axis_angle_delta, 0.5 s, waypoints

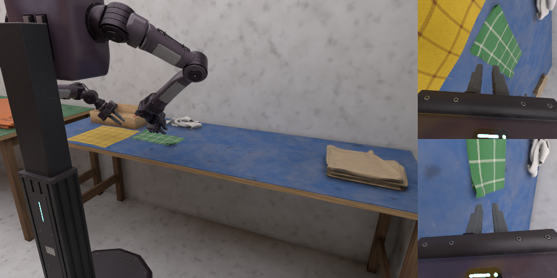R 472 -119 106, 71 -1 -71, 71 -1 71, 16. L 511 189 106, 40 -58 -71, 37 -61 70, 16. Base. Camera -724 -881 576, 86 37 -35, 39 -92 0

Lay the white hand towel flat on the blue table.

right position: 2.7 0.2 2.1; rotation: 0.03 1.00 0.01 5.7; gripper: 1.9
left position: 1.3 -1.3 2.9; rotation: 0.65 -0.40 -0.65 31.5; gripper: 1.9
base: 0.0 0.0 0.0
